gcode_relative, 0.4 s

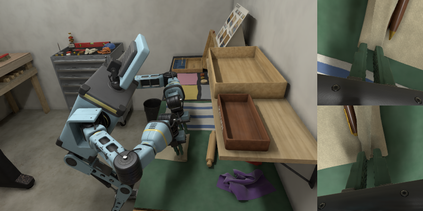R 500 -199 44, 25 -1 -97, 97 -1 25, 12. L 520 -17 40, 26 0 -96, -96 4 -26, 11. Base. Camera 566 -1022 833, -16 84 -52, 99 13 -8

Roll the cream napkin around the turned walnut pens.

T1 G91 G1 X4.1 Y0.0 Z-23.4 A0.0 B0.0 C0.0 S6.7
T2 G91 G1 X5.3 Y0.1 Z-20.3 A0.0 B0.0 C0.0 S8.4
